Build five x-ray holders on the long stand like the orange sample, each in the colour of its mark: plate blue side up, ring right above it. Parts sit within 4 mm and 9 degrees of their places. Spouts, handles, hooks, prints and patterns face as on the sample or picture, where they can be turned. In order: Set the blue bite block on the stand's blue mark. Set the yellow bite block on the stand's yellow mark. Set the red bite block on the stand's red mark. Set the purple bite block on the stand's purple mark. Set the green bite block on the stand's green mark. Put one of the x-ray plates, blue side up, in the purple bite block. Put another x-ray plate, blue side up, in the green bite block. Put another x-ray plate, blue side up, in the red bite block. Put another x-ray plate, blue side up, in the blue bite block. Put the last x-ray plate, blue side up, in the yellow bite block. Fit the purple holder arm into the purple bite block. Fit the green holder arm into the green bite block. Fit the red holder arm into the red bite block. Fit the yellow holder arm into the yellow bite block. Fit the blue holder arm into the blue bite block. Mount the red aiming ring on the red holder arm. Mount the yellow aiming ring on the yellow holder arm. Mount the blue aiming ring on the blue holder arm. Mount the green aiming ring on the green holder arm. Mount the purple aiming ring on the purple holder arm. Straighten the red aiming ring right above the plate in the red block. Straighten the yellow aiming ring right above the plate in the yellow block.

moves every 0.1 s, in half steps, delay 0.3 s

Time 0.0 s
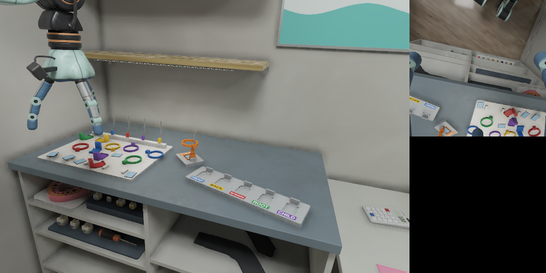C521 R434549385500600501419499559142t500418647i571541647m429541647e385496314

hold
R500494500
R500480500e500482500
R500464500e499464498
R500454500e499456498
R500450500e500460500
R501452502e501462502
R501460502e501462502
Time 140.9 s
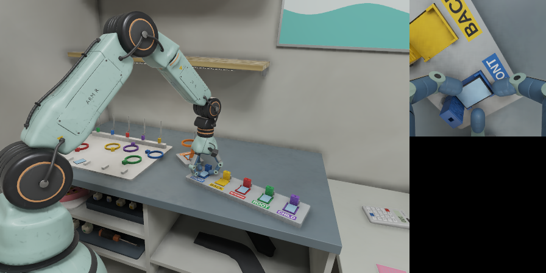C521 R505620463498600495401499514038t500472633i523514632m477514633e458505417

Rt500501500i496497500m504497500
R500502500t500502500
Rt500502498i495497497m506497497
R500502500t500500499i499500499m501500499
R500502500t500501500i500500501
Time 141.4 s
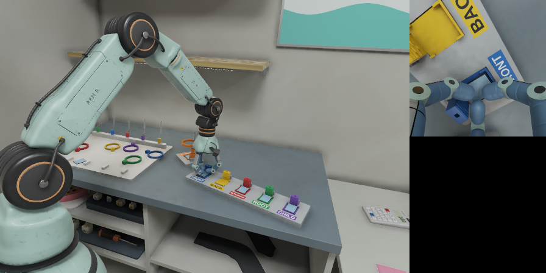C521 R506620464498600497401498514010t500486633i511506633m489506633e459505417

R500504500t500500501m498501501
R500508500
R500514500
R500516500
R500518500
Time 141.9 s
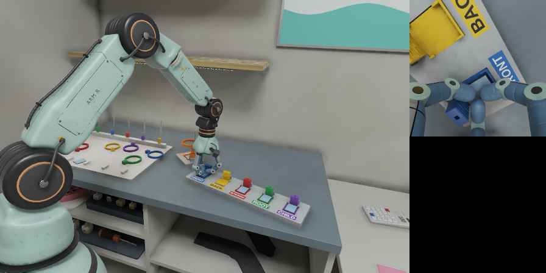C521 R507621464498600497401498514008t500488632i510506633m490506632e459506418

hold
R498514501i501501501m499500502
Rt500499502
Rm498500503
hold
Rt500498503m497501504
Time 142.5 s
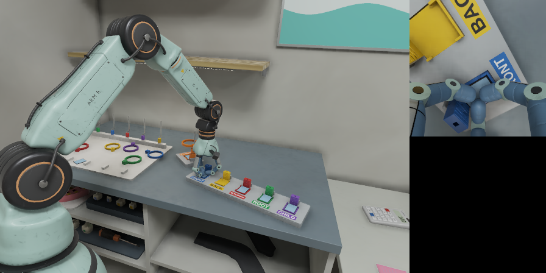C521 R507623464498600497401498514005t500489631i510505632m492505631e460506418

Ri501502502m496501504
Rt500498503
Rt500497504i502502503m495501505
R499500498t500484505i513508502m484507504
R498474497t500470506i526516504m470515506
R488448493t500468504i522513503m469517504
R468434487500498500500t500485500i511506501m485509501
R443446482500496500500t500501499i501500500m500501499
R417474482500494500500t500507499m507497499
R399492487500494500500
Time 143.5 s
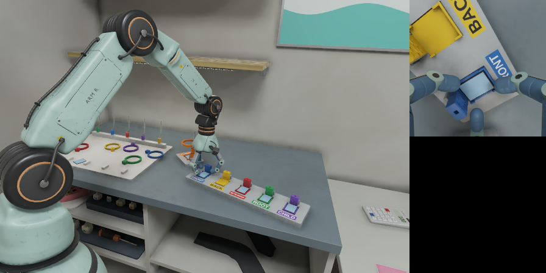C521 R504615463498600497401498514062t500459637i531519636m464519637e455500414

R393500493500494500500i499499500
R392504499501494502500
R395504504501494502500
R393504508501492502500
R395504511500492500500
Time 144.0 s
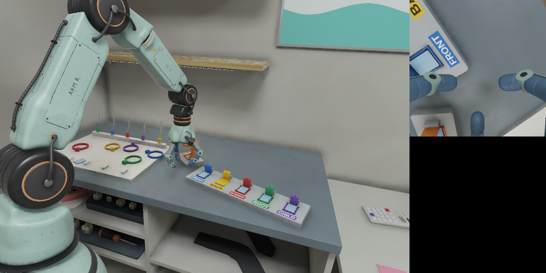C521 R479610459499600497400499509054t500465636i530518636m469517636e440491407

R394504514500494500500
R393502515501494502500
R394504517501494502500
R394504521501494502500
R397504524501494502500
